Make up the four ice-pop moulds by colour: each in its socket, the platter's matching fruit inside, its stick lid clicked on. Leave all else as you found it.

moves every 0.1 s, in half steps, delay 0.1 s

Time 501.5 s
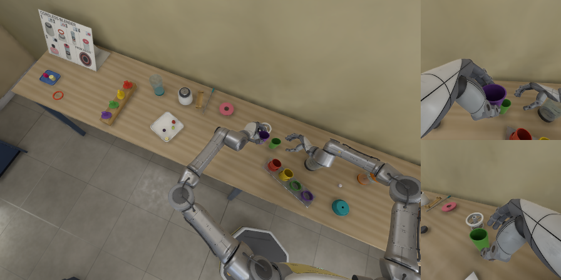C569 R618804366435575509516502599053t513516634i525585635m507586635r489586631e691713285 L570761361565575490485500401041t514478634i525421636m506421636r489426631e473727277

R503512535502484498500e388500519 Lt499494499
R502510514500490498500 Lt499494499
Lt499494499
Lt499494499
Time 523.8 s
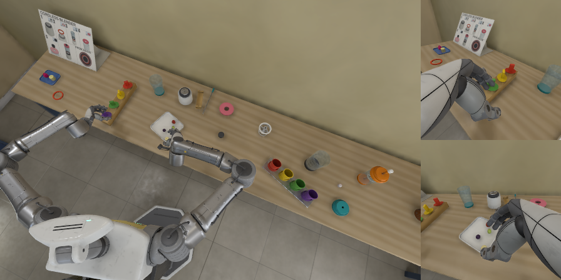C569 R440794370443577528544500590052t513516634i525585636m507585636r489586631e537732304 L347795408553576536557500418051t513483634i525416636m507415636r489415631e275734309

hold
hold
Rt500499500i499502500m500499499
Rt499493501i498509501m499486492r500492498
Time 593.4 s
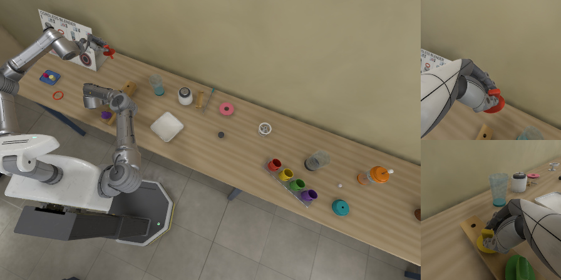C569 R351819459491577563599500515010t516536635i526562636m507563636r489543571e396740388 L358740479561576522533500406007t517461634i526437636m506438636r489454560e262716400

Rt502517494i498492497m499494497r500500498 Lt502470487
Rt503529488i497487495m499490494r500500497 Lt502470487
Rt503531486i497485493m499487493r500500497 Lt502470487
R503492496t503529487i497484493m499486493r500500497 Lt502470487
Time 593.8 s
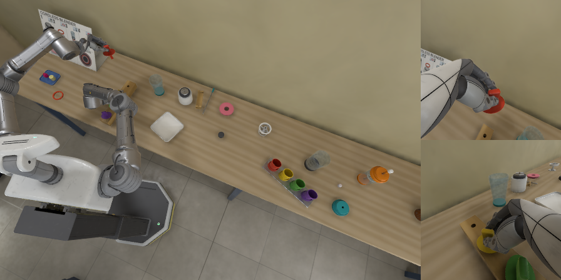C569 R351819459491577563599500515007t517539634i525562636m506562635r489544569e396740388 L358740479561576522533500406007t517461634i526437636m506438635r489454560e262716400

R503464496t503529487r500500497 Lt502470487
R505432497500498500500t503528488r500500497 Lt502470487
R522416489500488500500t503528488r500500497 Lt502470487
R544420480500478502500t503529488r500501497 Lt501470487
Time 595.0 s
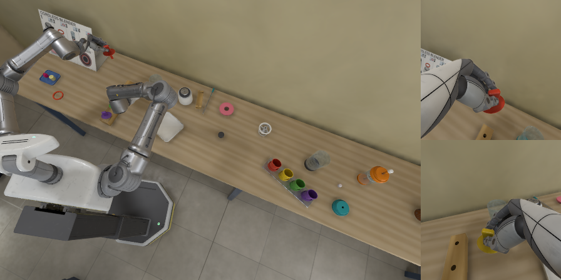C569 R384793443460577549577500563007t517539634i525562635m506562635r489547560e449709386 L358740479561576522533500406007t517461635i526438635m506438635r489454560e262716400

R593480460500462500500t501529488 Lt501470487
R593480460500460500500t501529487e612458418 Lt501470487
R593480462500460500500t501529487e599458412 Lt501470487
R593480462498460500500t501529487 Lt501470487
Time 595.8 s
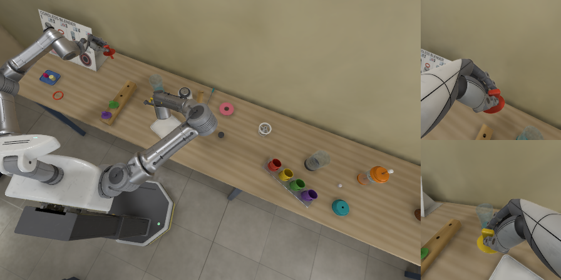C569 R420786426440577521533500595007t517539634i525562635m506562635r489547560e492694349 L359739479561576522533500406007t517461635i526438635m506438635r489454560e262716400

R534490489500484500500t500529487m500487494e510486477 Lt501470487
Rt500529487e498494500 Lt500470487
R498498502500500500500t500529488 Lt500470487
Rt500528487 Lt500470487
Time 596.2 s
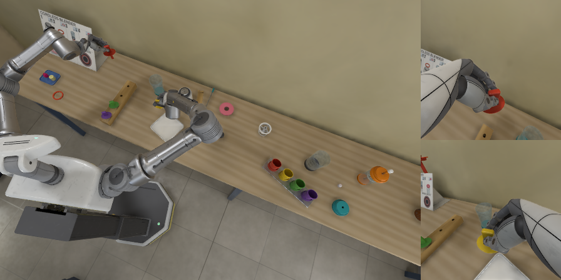C569 R426784423438577515523500597007t517539634i525562635m506562635r489547560e497692340 L359740479561576522533500406007t517461635i526438635m506438635r489454560e262716400

Rt500528487 Lt500470487
Rt500528487 Lt500470487
Rt500528487 Lt500470487
R496500497t500528488 Lt500470487
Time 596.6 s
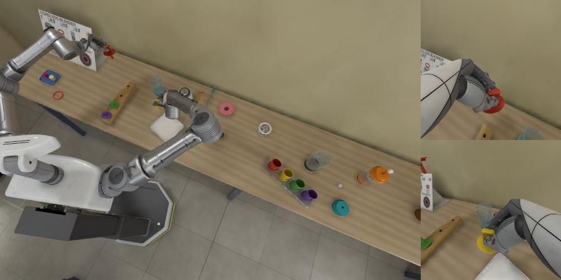C569 R426784423438577515524500597007t517539634i525562635m506562635r489547560e497692340 L359739479561576522533500406007t517461635i526438635m506438635r489454560e262716400

Rt500528488 Lt500470487
Rt499528488 Lt500470487
R496498497t499528488 Lt500470487
Rt499528488 Lt500470487
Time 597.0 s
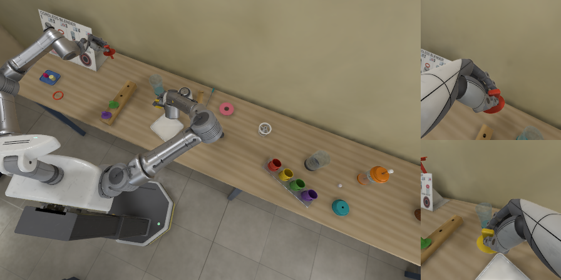C569 R426785423438577515524500597007t517539634i525562635m506562635r489547560e497693341 L359740479561576522533500406007t517461635i526438635m506438635r489454560e262716400

Rt499528488 Lt500470487
Rt499528488 Lt500470487 B500499499
Rt499528488 Lt500470487 B500494497
Rt499528488 Lt500470487 B500487494
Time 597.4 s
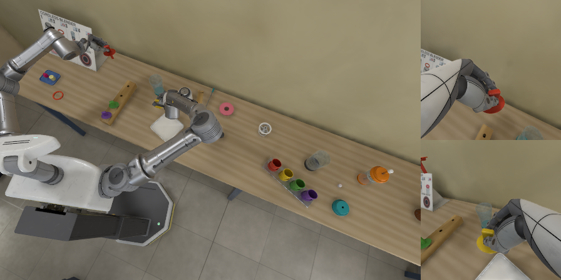C569 R426785423438577515524500597007t517539634i525562635m506562635r489547560e497693341 L359739479561576521533500406007t517461635i526438635m506439635r489454560e262716400

Rt499528488i498484494 Lt500470487 B500480492
Rt499528488 Lt500470487 B500474488
Rt499528488 Lt500470487 B500468485
Rt499528488i496485494m499487493 Lt500470487 B500461482
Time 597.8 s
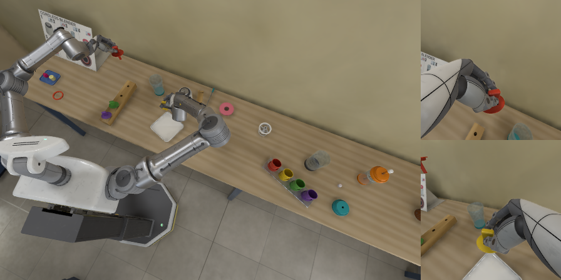C569 R439785420439577517527500596007t517539634i527561635m507562635r489547560e506693336 L373740478562576520530500405007t517461635i526438635m506439635r489454560e272716401

Rt499529488i496486494 Lt499470487 B499456480
Rt499529488 Lt499470487 B499450477
Rt499529488i496485494 Lt499470487 B499446474
Rt499529487 Lt499470487 B499441472
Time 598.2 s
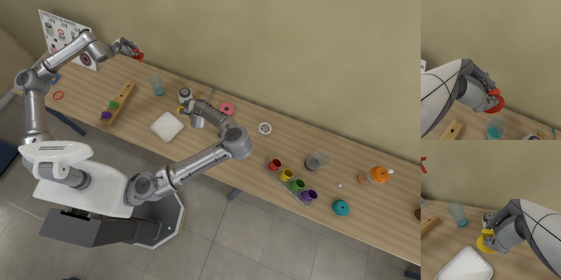C569 R470784410440577521534500594007t517538634i526561635m506562635r489547560e533693320 L409740472563576515523500403007t517461635i526438635m506439635r489454560e305716403

Rt499529487 Lt499470487 B499437470
Rt498529488 Lt499469487 B499434469
Rt498528488 Lt499469487 B498432468
Rt498528488 Lt499470487 B498429467
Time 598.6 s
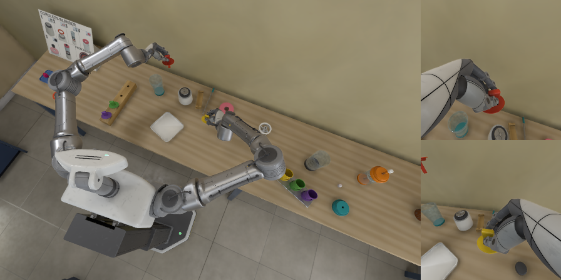C569 R504785397442577526541500591007t517539634i525562636m506562635r489547560e555693305 L448740464564576510516500401007t517461635i526438635m506439635r489454560e333716403

R499498496t498528488 Lt499469487 B498427466
Rt498528488 Lt499469487 B498427466
Rt498528488 Lt499469487 B498428466
Rt498528488 Lt499469487 B498428466
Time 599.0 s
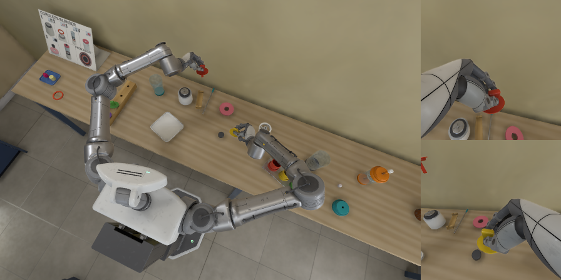C569 R550785373445577532551500586007t517539634i525562636m506562635r489547560e594693273 L501739446564576503505500400007t517462635i526438635m506439635r489454560e385716397

Rt498528488 Lt499469487 B499428466
Rt497528488 Lt499469487 B499431468
Rt497528488 Lt499469487 B498433469
Rt497528488 Lt499469487 B498436470
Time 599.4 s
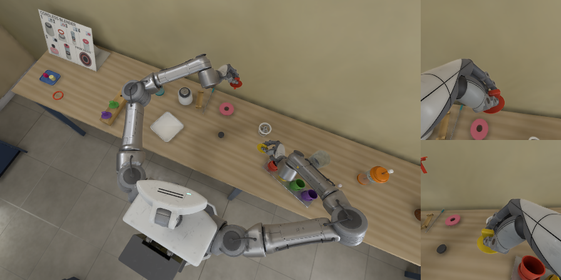C569 R582785352448577537558500582007t517539634i525562636m506562635r489547560e615693252 L540740428564576498496500400007t516462635i526438635m506439635r489454560e416716391

Rt497528488 Lt499469487 B499439471
Rt497528488 Lt499469487 B499444473
Rt497528488 Lt499469487 B499448476
Rt497528488 Lt499469487 B499454479
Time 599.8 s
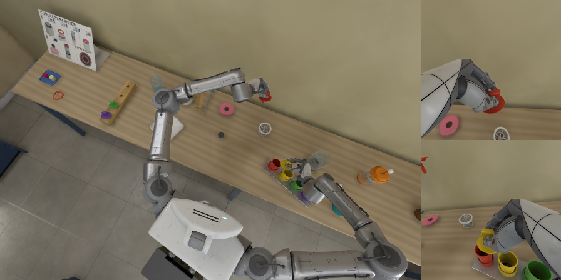C569 R612785328451577541564500577007t517539634i525562636m506562635r489547560e637693226 L577739408564576493488500401007t516462635i526438635m506439635r489454560e451716381

Rt497528488 Lt499469487 B500459481
Rt496528488 Lt499469487 B500465484
Rt496528488 Lt498469487 B500471487
Rt496528488 Lt498469487 B500478490
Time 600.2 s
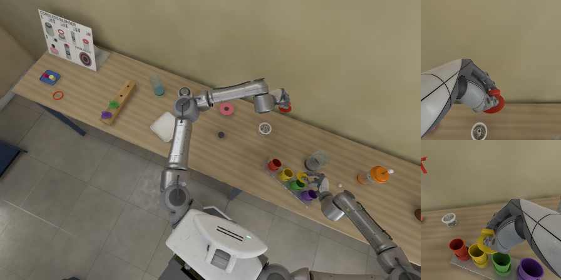C569 R630785312453577543568500573007t517539634i525562636m506562635r489547560e650693207 L599739394564576489483500401007t516462635i526438635m506439635r489454560e473716373

Rt496528488 Lt498469487 B500485492
Rt496528488 Lt498469487 B500492496
Rt496528488 Lt498469487
Rt496528488 Lt498469487
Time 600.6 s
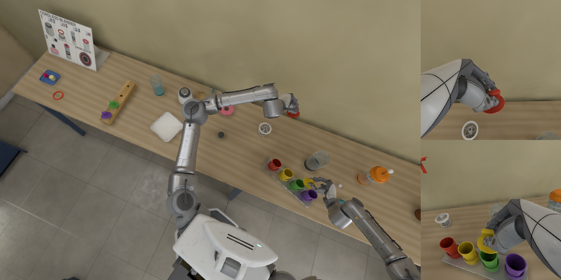C569 R636785306454577544570500572007t517539634i525562636m506562635r489547560e656693199 L607739388563576488481500402007t516462635i526438635m506439635r489454560e482716369

Rt496528488 Lt498469487
Rt495528488 Lt498469487
Rt495528488 Lt498469487
Rt495528488 Lt498469487
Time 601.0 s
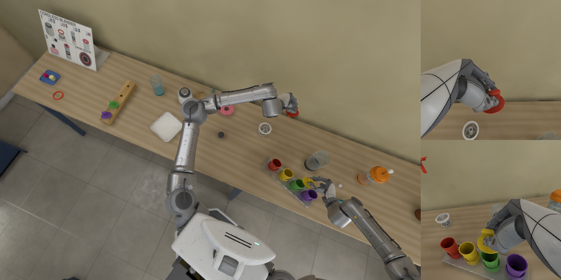C569 R636785307454577544569500572007t517539634i525562636m506562635r489547560e656693199 L606740389564576488481500402007t516462635i526438635m506439635r489454560e483716369

Rt495528488 Lt498469487
Rt495528488 Lt498469487
Rt495528488 Lt498469487
Rt495528488 Lt498469487
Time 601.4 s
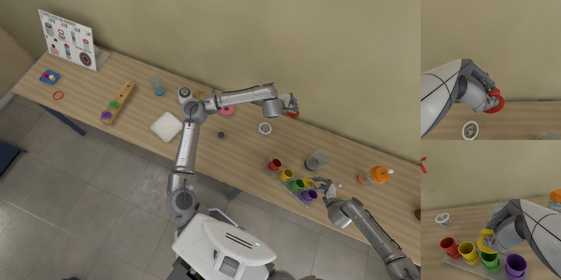C569 R636785307454577544570500572007t517539634i525562636m506562635r489547560e656693199 L606739389563576488481500402007t516462635i526438635m506439635r489454560e483716369

Rt495528488 L497500495t498469487
Rt494528488 L496510473500506500500t498469487
Rt494528488 L494522446500514500500t498469487
Rt494528488 L492536422500520500500t498469487
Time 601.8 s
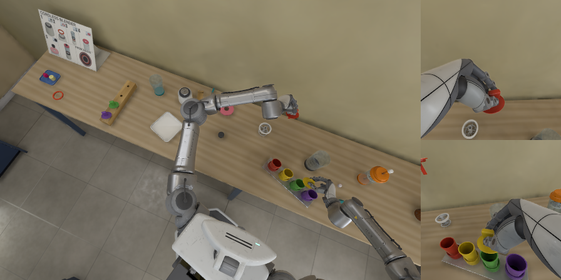C569 R636785307454577544569500572007t517539634i525562636m506562635r489547560e656693199 L606741385563576486478500402007t516462635i526438635m506439635r489454560e482717369

Rt494528488 L490544407500524500500t498469487
Rt494528488m500488494 L491554403500526500500t498469487
Rt494528488 L493560404500528500500t498469487
Rt494528487 L492568410500528500500t497469487
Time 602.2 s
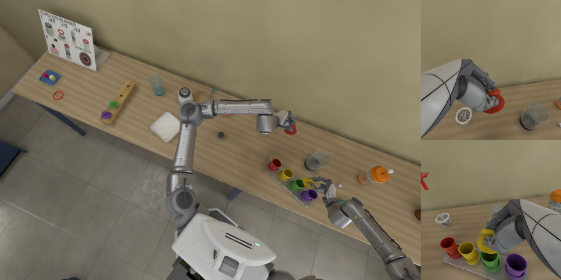C569 R636785306454577544569500572007t517539634i525562636m506562635r489547560e656693199 L604751366560576476462501407007t516462635i526438635m506439635r489454560e478722369

Rt494528487 L491574414498528500500t497469487
Rt493528487 L492582424498526500500t497469487
Rt493528488 L494588432500526500500t497469487
Rt493528488 L496598445500528500500t497469486
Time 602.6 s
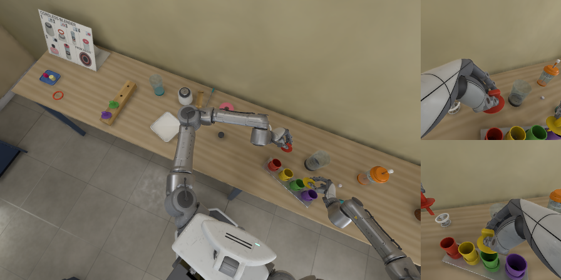C569 R636785307454577544569500572007t517539633i525562636m507562635r489547560e656693199 L602768349554576465445501416007t516462635i526438635m506439635r489454560e476731369

Rt493528488 L496600459500526500500t497469486i496516494
Rt493528488 L495592477500522500500t497469487
Rt493528488 L496574489498516500500t497469486
Rt493528488 L497544495498508500500t497469486i498516493m500516491
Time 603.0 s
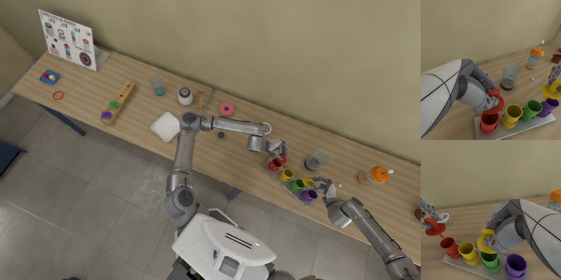C569 R636785307454577544570500572007t517539633i525562636m507562635r489547560e656693199 L602790341547576455431500428007t517462635i524438636m505439635r489454560e476744367

Rt493528488 Lt497469486
Rt493528488 Lt497469486
Rt493528488 Lt497469486
Rt493528488 L498498500t497469487
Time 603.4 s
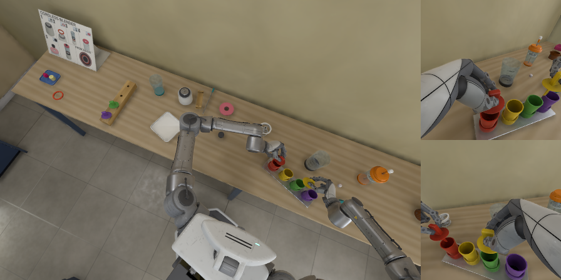C569 R636785307454577544570500572007t517539633i525562636m507562635r489547560e656693199 L601792341546576455430500429007t516462635i526439635m506439635r489454560e476745367

Rt492528488 Lt497469487
Rt492528488 L498510500500502500500t497469487
Rt492527488 L496530497t497469487m500515492
Rt492527488 L496548497498502500500t497469487
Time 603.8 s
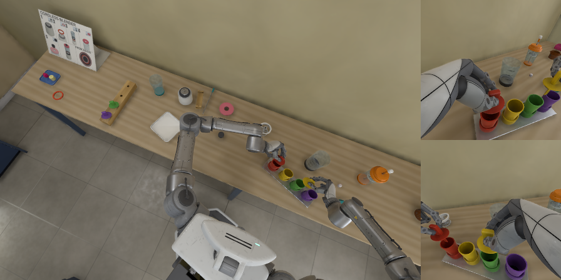C569 R636785307454577544570500572007t517539633i525562636m507562635r489547560e656693199 L602794341546576454429500429007t516462635i526439635m506439635r489454560e476745367

Rt492527488 L498554498498504498500t497469486
Rt492528488 L498548500498502498500t497468486m497513493
Rt492528488 L496534499t497468486i496514494
Rt492528488 L496524497500500500500t497468486
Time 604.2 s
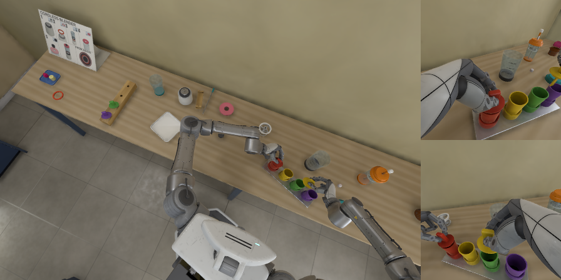C569 R636785307454577544570500572007t517538633i525562635m507562635r489547560e656693199 L601804341546575453428500430007t516462635i526439635m508439635r489454560e476751365

Rt492528488 L496520497t497468486m499515492
Rt492528488 L496520497t497468486
Rt492527488 L496528499t497469486
Rt491527488 L498530500t497469486i498514494m498514493
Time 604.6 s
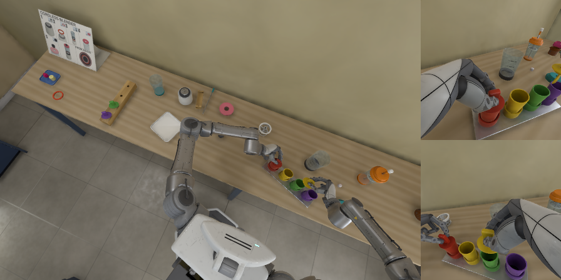C569 R636784306454577544570500572007t517538633i525562635m507562635r489547560e656693199 L601806341546575452428500431007t517462634i524438635m509439635r489454560e476753364

Rt491527488 Lt504468486i498515494
Rt491527488 Lt504468486
Rt491528488 Lt504468486
Rt491528488 Lt504468486
Rt491527488 L496522499t502482494i499508497m498508497
Rt491527488 L496508499t500498500i500501500m500501500
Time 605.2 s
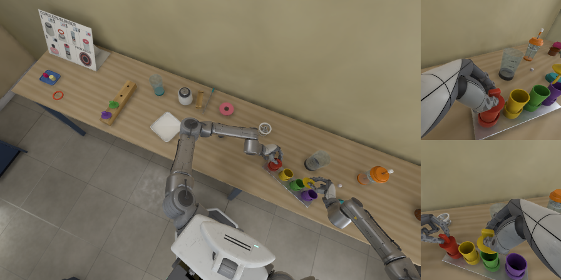C569 R636785306454577544570500572007t517538633i525562635m507562635r489547560e656693200 L602807341547574452428500431007t517461634i525438635m509439634r489454560e476754364

Rt491527488 L498500500t500501500i500499500m500499500
Rt491527488 L498500498
R489496504t491527488 L496488497t500500499i499499500m500499500
R473498516t491527488 L494464497i500499500m500499500
